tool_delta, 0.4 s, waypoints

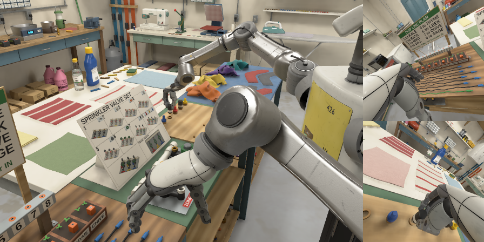R -58 642 1428, 0 100 0, -67 0 74, 19, tips 16 32 134, 26 67 135, 6 67 135, -11 44 62. L -15 388 384, 0 100 0, 100 0 4, 104, tips 9 10 133, 25 -112 135, 7 -113 135, -11 -113 131. Base. Camera 1567, 0 46 89, 100 -1 0

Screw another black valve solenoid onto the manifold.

R536434452500500481485t502526490i498487496m500486494r500502498 L499501500500500500500
